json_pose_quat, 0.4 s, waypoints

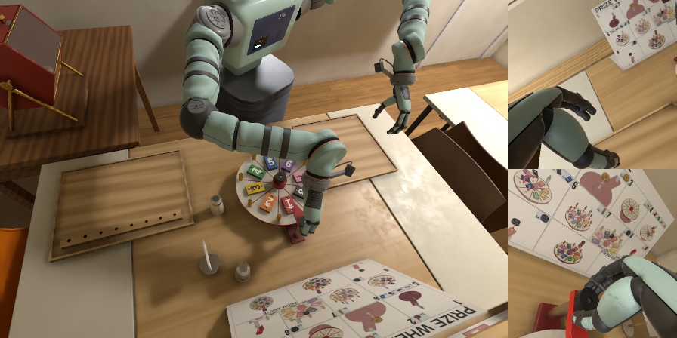R 637 -354 126, 0 -1 -100, 58 -81 0, 30, tips 12 17 104, 18 59 106, 3 60 106. L 596 43 192, -9 -28 -96, -94 33 -1, 57, tips 13 -4 104, 18 -74 105, 4 -74 105. Base. Camera 684 -635 706, -37 42 -83, 68 73 7
{"right": {"position": [0.637, -0.354, 0.126], "rotation": [0.003, 0.952, 0.305, -0.002], "gripper": 0.030, "thumb": [0.012, 0.017, 0.104], "index": [0.018, 0.059, 0.106], "middle": [0.003, 0.060, 0.106]}, "left": {"position": [0.596, 0.043, 0.192], "rotation": [0.119, 0.570, -0.808, 0.090], "gripper": 0.057, "thumb": [0.013, -0.004, 0.104], "index": [0.018, -0.074, 0.105], "middle": [0.004, -0.074, 0.105]}, "base": [0.000, 0.000, 0.000]}

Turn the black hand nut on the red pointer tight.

{"right": {"position": [0.637, -0.355, 0.125], "rotation": [-0.003, 0.737, 0.676, -0.002], "gripper": 0.040, "thumb": [0.013, 0.013, 0.104], "index": [0.018, 0.065, 0.106], "middle": [0.003, 0.065, 0.106]}, "left": {"rotation": [0.119, 0.570, -0.808, 0.089], "gripper": 0.058}}
